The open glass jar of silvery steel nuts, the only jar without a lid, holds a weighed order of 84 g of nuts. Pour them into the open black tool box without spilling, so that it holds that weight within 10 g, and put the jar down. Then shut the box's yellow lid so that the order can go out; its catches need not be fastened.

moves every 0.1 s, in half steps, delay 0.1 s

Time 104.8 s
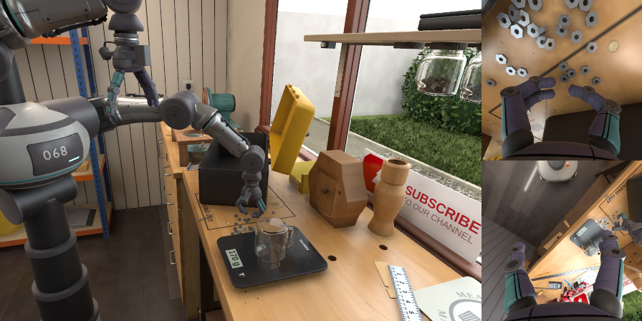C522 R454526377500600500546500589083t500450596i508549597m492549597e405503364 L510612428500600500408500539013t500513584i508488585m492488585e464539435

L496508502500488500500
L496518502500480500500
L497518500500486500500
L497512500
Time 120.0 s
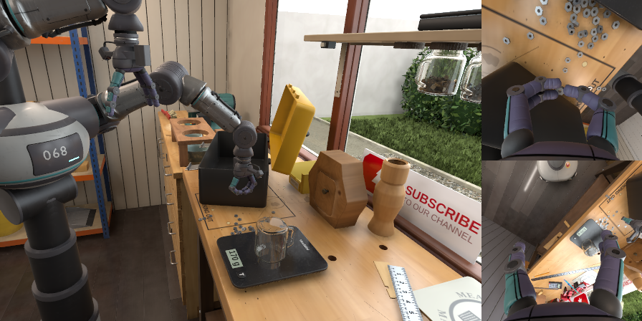C522 R454526377500600500546500589083t500450596i508549597m492549597e405503364 L504593430500600500419500441003t500507584i508494584m492492585e457520431

L486446578t500500501i500499501m500502500
L489478595
L490510593m500503500
L492532580
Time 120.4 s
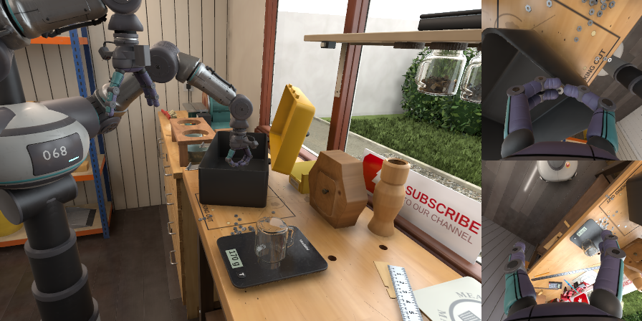C522 R454526377500600500546500589083t500450596i508549597m492549597e405504364 L501581446500600500419500441004t500508584i508494585m492492585e453511440

L495534548t500499499
L498520516
Lt500498499m500502499
L500500497
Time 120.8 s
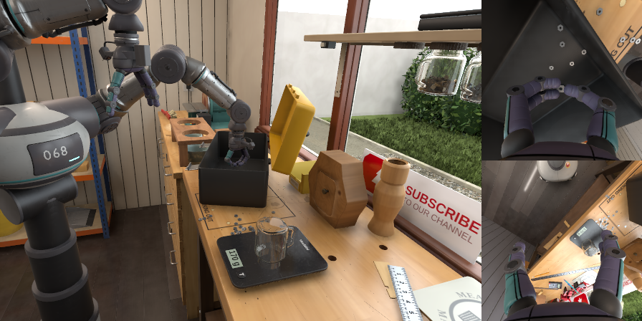C522 R454526377500600500546500589083t500450596i508549597m492549597e405504364 L500587457500600500419500441004t500508585i508493585m492493586e455513447

L500500500m500502498
hold
hold
hold
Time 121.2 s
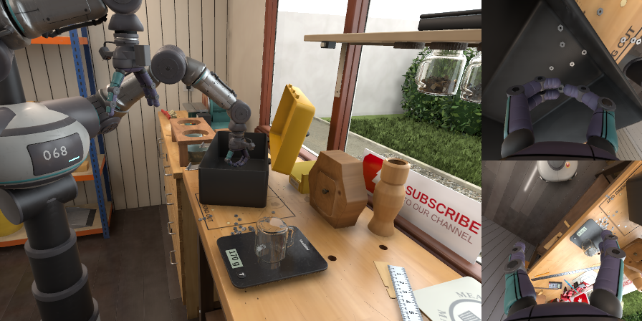C522 R454526377500600500546500589083t500450596i508549597m492549597e405504364 L500587457500600500419500441003t500507585i508493585m492493585e455513447

Lm500500501
Lt500501500m500499501
hold
hold
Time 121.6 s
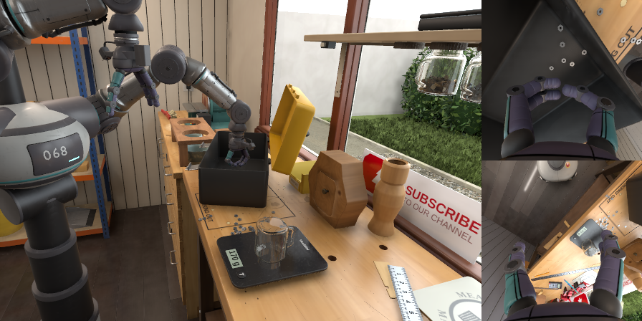C522 R454526377500600500546500589083t500450596i508549597m492549597e405504364 L500587457500600500419500441001t500506584i508493585m492495584e455513447

hold
hold
L500496500t500502500i500498500m500498500
L498492499500502500500t500505500i500495500m500494500
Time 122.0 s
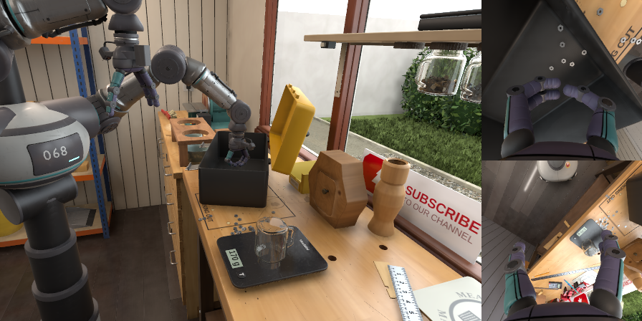C522 R454526377500600500546500589083t500450596i508549597m492549597e405504364 L500587457500600500419500441002t500507584i508493585m492494585e455513447

L500478497500508500500
L501466488500520500500
L504468456500540500500
L507476421500558500500
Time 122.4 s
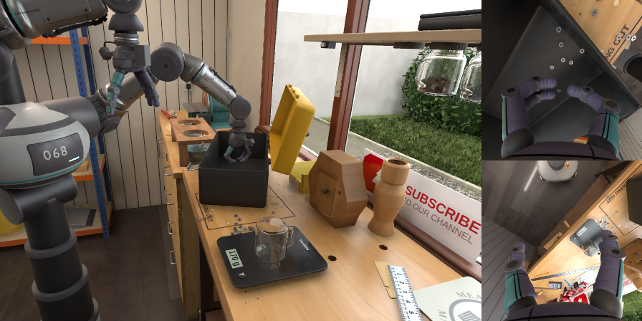C522 R454526377500600500546500589083t500450596i508549597m492549597e405504364 L500583456500600500415500447012t500512584i508489585m492489585e453511447

L508486403500566500500
L507498400500566500500
L508522410500562500500
L507548424500554500500
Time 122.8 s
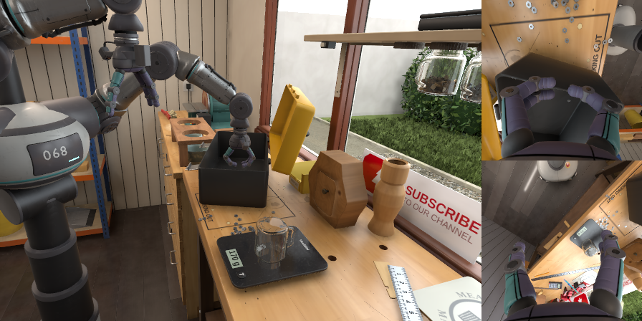C522 R454526377500600500546500589083t500450596i508549597m492549597e405504364 L502580437500600500400500491013t500512584i508488585m492488585e453511439

L504572453498536499500
L501590481498518499500
L501598496500510500500
L500594500500506500500
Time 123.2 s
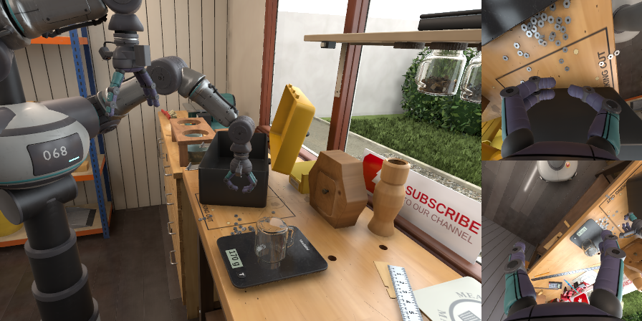C522 R454526377500600500546500589083t500450596i508549597m492549597e405503364 L503595426500600500402500520013t500512584i508488585m492488585e457520434

L499574502500504500500
L499550502
L500524500
hold
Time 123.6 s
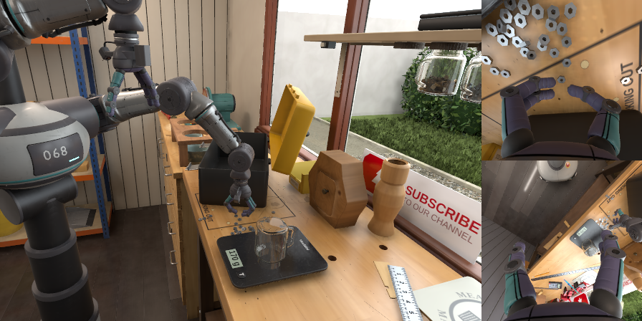C522 R454526377500600500546500589083t500450596i508549597m492549597e405503364 L503611426500600500403500524013t500512584i508488585m492488585e462531433

hold
hold
hold
L497510500500502500500
L497518500
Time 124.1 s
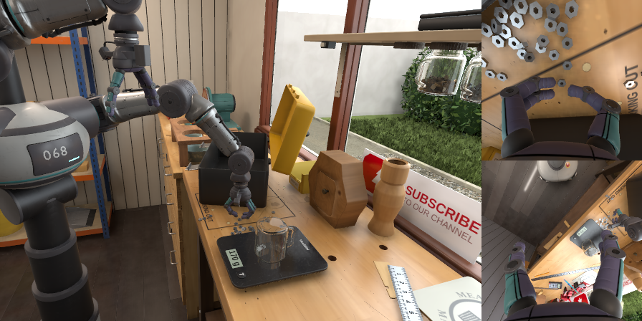C522 R454526377500600500546500589083t500450596i508549597m492549597e405503364 L503612426500600500403500524013t500512584i508488585m492488585e462532433

L500518500
L500512500
hold
hold
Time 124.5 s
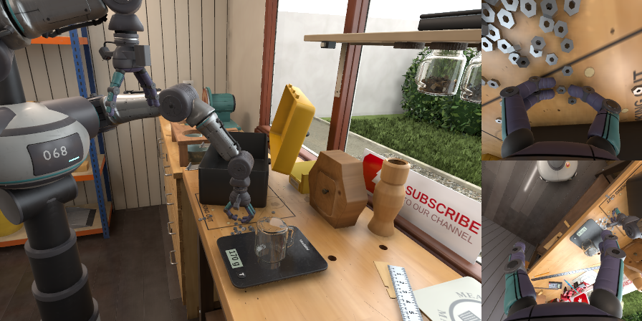C522 R454526377500600500546500589083t500450596i508549597m492549597e405504364 L503615426500600500403500524013t500512584i508488585m492488585e462535433

Lt500498500i500502500m500502500
Lt500495500i500505500m500505500
hold
Lt500499499i500501499m500501499
Lt500499499i500501499m500501499
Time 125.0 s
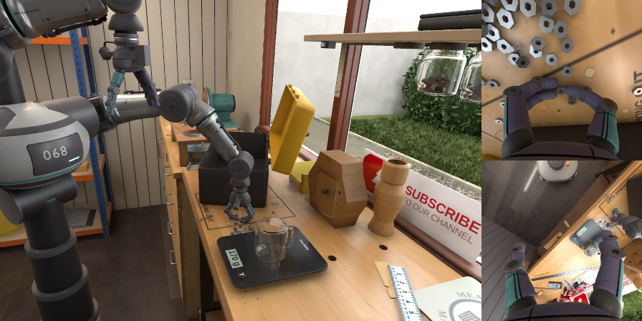C522 R454526377500600500546500589083t500450596i508549597m492549597e405504364 L503615426500600500403500524006t500509584i508492585m492491585e462535433

hold
hold
Lt500500501i500500501m500501501
Lt500499500m500501500
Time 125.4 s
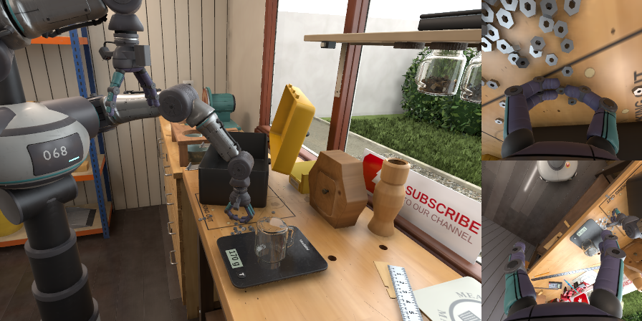C522 R454526377500600500546500589083t500450596i508549597m492549597e405504364 L503616426500600500403500524005t500508583i508493584m492491584e462535433

L500498500i500501500
L500496500t500498499
L500492500m500502499
L499482502t500499500i500501500m500501500
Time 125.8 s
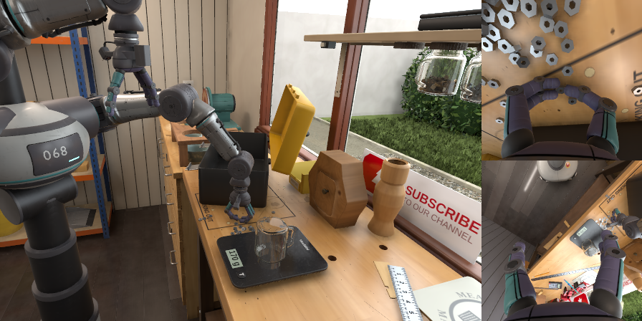C522 R454526377500600500546500589083t500450596i508549597m492549597e405504364 L503615426500600500403500524005t500508584i508493584m492492585e462534433

L496448509t500499500
L493412517i500501500
L491396520t500499499m500502499
L491398523t500500499m500501500
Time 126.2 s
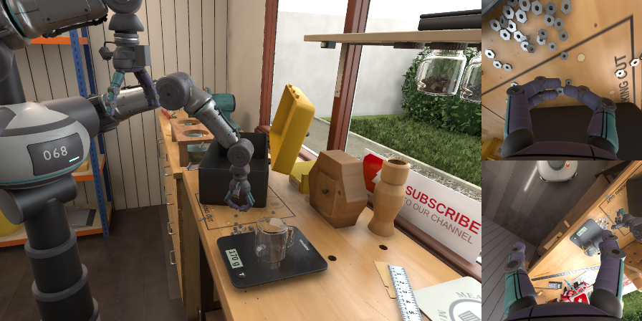C522 R454526377500600500546500589083t500450596i508549597m492549597e405504364 L502604428500600500403500524003t500507584i508494584m492492585e460525435

L492406536t500500501i500500501m500502500
L493430541t500500501m500503500
L497468525
Lt500499500
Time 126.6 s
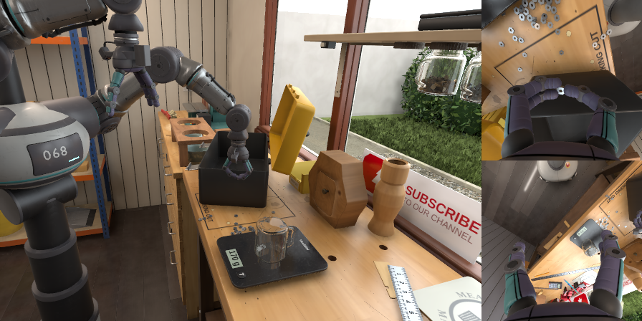C522 R454526377500600500546500589083t500450596i508549597m492549597e405503364 L500585435500600500403500524004t500508584i508494585m492492585e454512441

hold
Lm500502499
Lt500498499
L499496509m500503498
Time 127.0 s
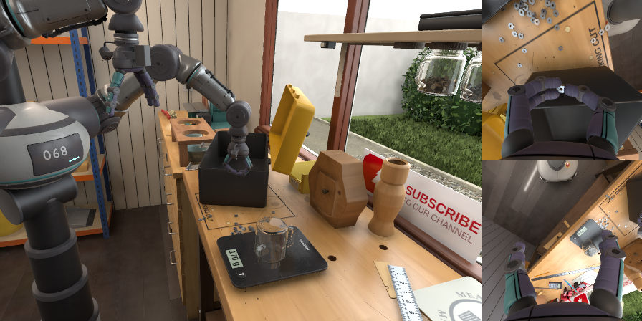C522 R454526377500600500546500589083t500450596i508549597m492549597e405504364 L500584436500600500403500524003t500508585i508494585m492493586e453511441

L498490533
L497486552
L495484558t500498498
L498494562
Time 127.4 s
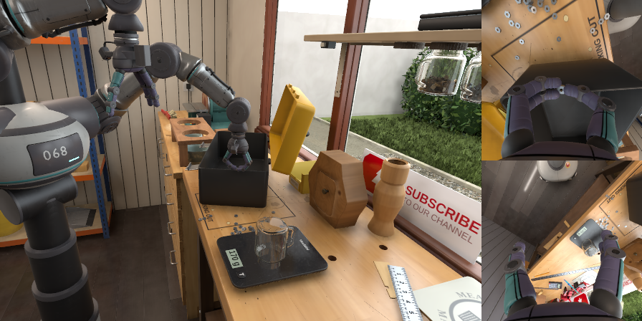C522 R454526377500600500546500589083t500450596i508549597m492549597e405504364 L500582442500600500403500524003t500508585i508494585m492493585e453510445

L499518570
L498536565m500503498
L498542538
L499536512
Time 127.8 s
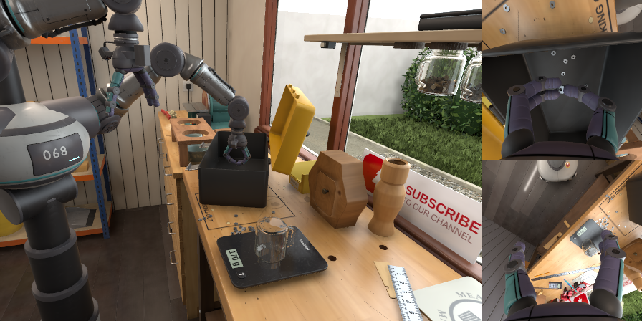C522 R454526377500600500546500589083t500450596i508549597m492549597e405503364 L500585456500600500403500524003t500507584i508494585m492493585e453511454

L500518500
L500504500
L500500500
hold
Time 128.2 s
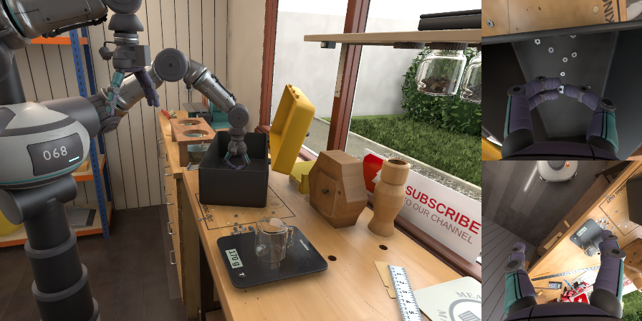C522 R454526377500600500546500589083t500450596i508549597m492549597e405503364 L500590458500600500403500524003t500507584i508494585m492493585e455514455

hold
Lm500503497
Lt500498499
hold
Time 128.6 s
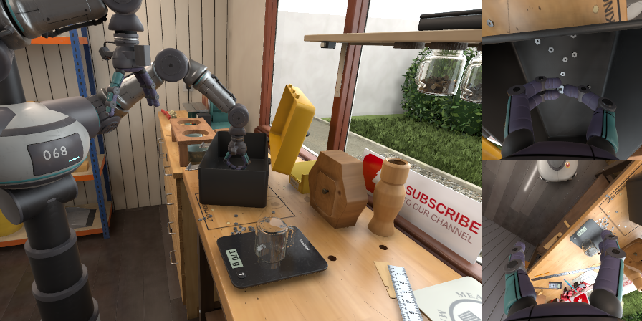C522 R454526377500600500546500589083t500450596i508549597m492549597e405504364 L500590458500600500403500524003t500507584i508494585m492493585e455514455

Lm500504498
Lt500497498
hold
hold
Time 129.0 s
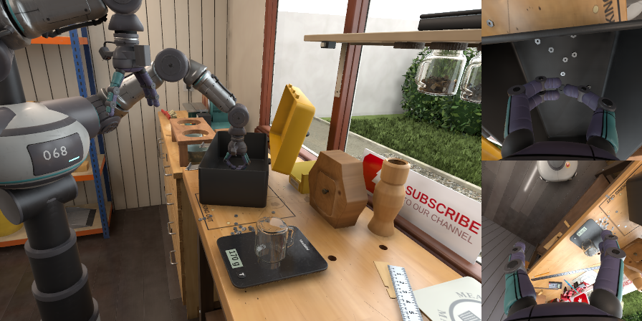C522 R454526377500600500546500589083t500450596i508549597m492549597e405504364 L500590458500600500403500524003t500508584i508494585m492493584e455514455

hold
L500498500t500500499i500497500m500501499
L500492500t500503499i500494500m500498499
L500478500498502499500t500504498m500497499
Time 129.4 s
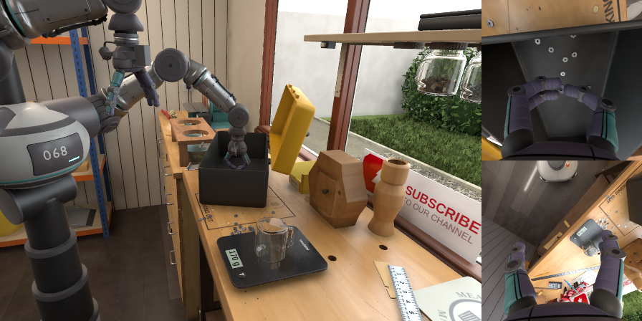C522 R454526377500600500546500589083t500450596i508549597m492549597e405504364 L500590458500600500403500524003t500508584i508494585m492493584e455514455

L499464494498506499500t500504499m500496500
L498456469500516500500t500503500
L498454440500526500500
L499470416500530500500t500501501
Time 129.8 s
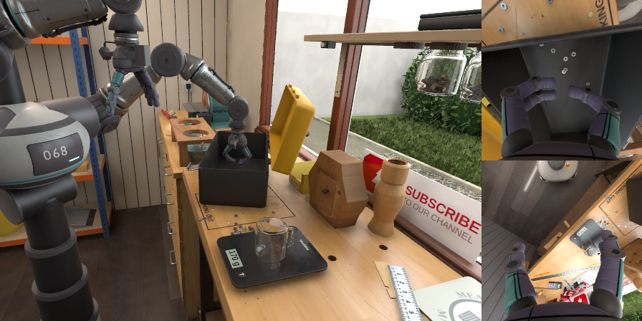C522 R454526377500600500546500589083t500450596i508549597m492549597e405504364 L500583455500600500405500530012t500512583i508488585m492490584e453510454

L498494406500532500500t500500501m500499501
L500526414500530500500
L500552431500524500500
L500574458500516500500
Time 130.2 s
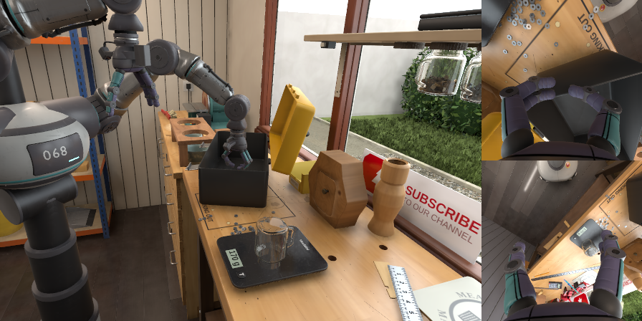C522 R454526377500600500546500589083t500450596i508549597m492549597e405503364 L500582436500600500414500551013t500513584i508488585m492489585e453510444

L499590484500508500500
L500596497
L500592500500502500500
L499570502
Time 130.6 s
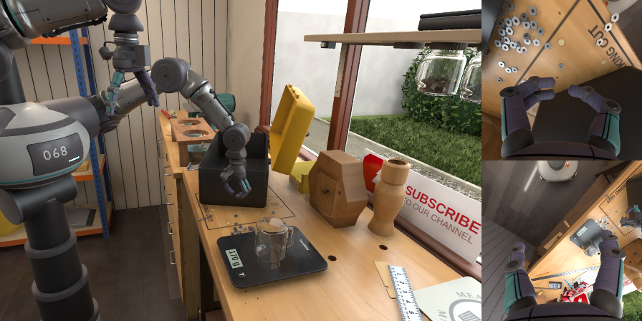C522 R454526377500600500546500589083t500450596i508549597m492549597e405503364 L500600431500600500418500558013t500512584i508488585m492488585e459521440

L499548502
L500524500
hold
hold
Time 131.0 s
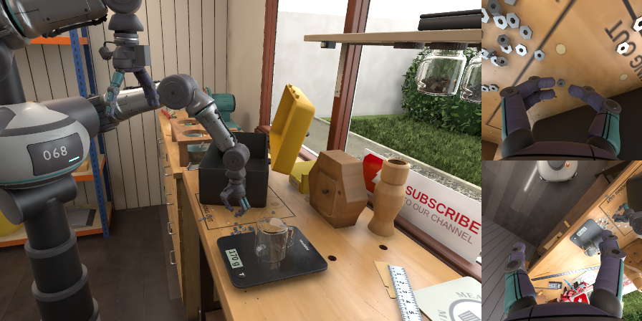C522 R454526377500600500546500589083t500450596i508549597m492549597e405503364 L500612431500600500419500558013t500512584i508488585m492488585e462529439

hold
hold
L500508500500504500500
L500518500500508500500
L500518500
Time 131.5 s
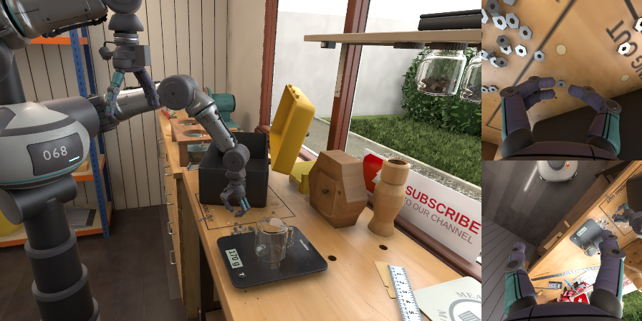C522 R454526377500600500546500589083t500450596i508549597m492549597e405503364 L500613431500600500419500559013t500512584i508488585m492488585e462529439

L499512502
hold
L500502500
Lt500498500i500502500m500502500
